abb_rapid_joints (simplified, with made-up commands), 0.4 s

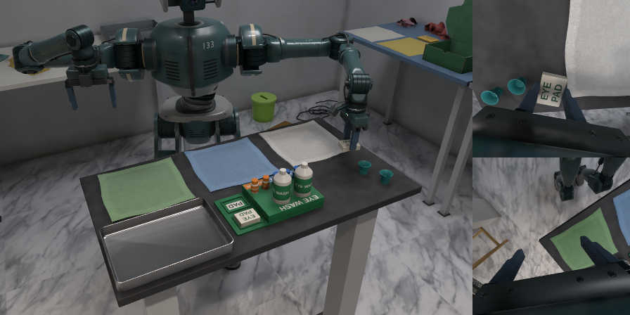R joints 103 79 -72 132 -66 110 -122, 289 -301 1025, 0 1 -100, 0 100 1, 110. L joints 83 94 -86 103 -90 87 -76, 344 512 874, -1 0 -100, -100 -8 1, 44. Torso joints 324. Base. Camera 1495 45 1575, -84 6 -54, 8 100 -1
T_ROB_R: MoveAbsJ [102.6,78.7,-72.2,131.9,-66.4,109.9,-122.0], v10, fine, tool0;
T_ROB_R: g_MoveTo 110.0;
T_ROB_L: MoveAbsJ [82.5,94.1,-86.0,103.2,-90.2,87.1,-76.2], v10, fine, tool0;
T_ROB_L: g_MoveTo 43.9;
Set_torso [324.1];
Set_base [0.0,0.0,0.0];

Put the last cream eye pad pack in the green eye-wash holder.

T_ROB_L: MoveAbsJ [83.0,86.9,-82.9,108.6,-90.2,90.8,-59.6], v200, fine, tool0;
T_ROB_L: g_MoveTo 40.1;
Set_base [0.1,0.0,0.0];
